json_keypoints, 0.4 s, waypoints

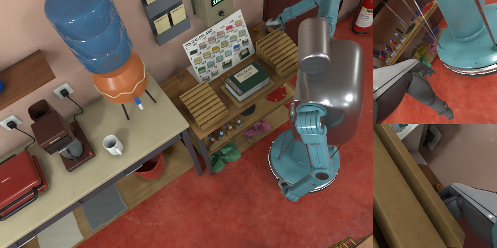R 360 -618 735, 0 0 -100, 94 -35 0, 42, tips 15 18 125, 24 76 125, 7 75 125. L 104 322 407, -8 12 -99, -57 81 14, 96, tips 15 12 123, 21 -106 124, 4 -106 125. Base. Camera 210 914 2327, 28 -41 -87, -94 -28 -17
{"right": {"points": [360.5, -617.9, 855.5, 331.0, -606.7, 735.5, 389.5, -628.3, 735.4], "thumb": [15.1, 17.9, 124.5], "index": [24.3, 75.6, 125.2], "middle": [6.6, 75.0, 125.3]}, "left": {"points": [113.6, 308.1, 525.3, 71.3, 369.4, 414.8, 136.9, 275.1, 398.3], "thumb": [15.2, 12.0, 123.1], "index": [21.2, -105.6, 124.2], "middle": [4.1, -106.2, 125.3]}, "base": [0.0, 0.0, 0.000]}

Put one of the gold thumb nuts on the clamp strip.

{"right": {"points": [360.4, -618.5, 855.2, 341.8, -611.4, 735.2, 378.7, -625.1, 735.2], "thumb": [15.1, 30.5, 124.5], "index": [24.3, 63.6, 125.2], "middle": [6.6, 62.8, 125.3]}, "left": {"points": [113.8, 308.2, 525.3, 71.6, 369.5, 414.7, 137.2, 275.2, 398.3], "thumb": [15.1, 11.9, 123.1]}, "base": [0.1, 0.2, 0.000]}
